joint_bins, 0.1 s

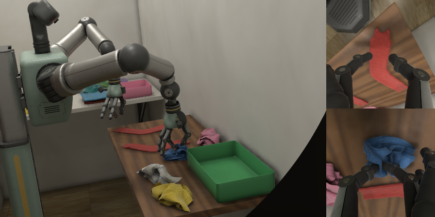R joints 114 46 -125 112 -66 5 -25, 508 -262 46, 7 0 -100, -100 3 -7, 1, tips 0 -11 143, 23 78 145, 0 8 145, -23 78 145. L joints 123 44 -120 140 -69 11 46, 362 194 92, 0 -1 -100, 72 70 -1, 30, tips 0 25 145, 23 -103 129, 0 -23 147, -23 -100 131. Torso joints 649. Base. Camera -3 -1859 686, 27 92 -27, 95 -30 -9

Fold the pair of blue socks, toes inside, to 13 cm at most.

127 128 128 129 128 127 128 0 128 128 128 128 128 128 128 128 128 128 128 128 128 128 128 128 128 128 128 61 128 128 128 128 128 128 128 128 128 128 128 128 128 128 128 128
